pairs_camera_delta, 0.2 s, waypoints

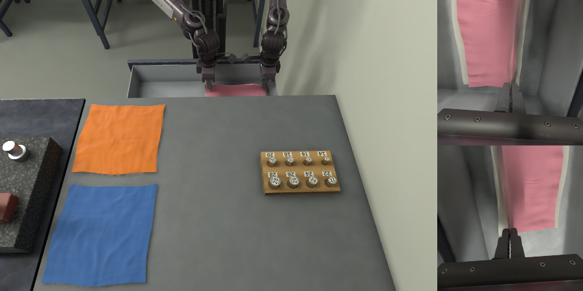R -38 -246 1074, -1 49 87, 1 87 -49, 2. L 181 -248 1077, -1 49 87, -1 -87 49, 2. Base. Camera 1626, 1 -49 -87

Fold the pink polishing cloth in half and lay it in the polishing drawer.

R: position x=+0 y=-1 z=+0 grip=-1 | L: position x=+0 y=-1 z=+0 rotation rx=-0.1 ry=+0.0 rz=-0.3 grip=-2 | base forward=+0 left=+0 turn_left=+0.0
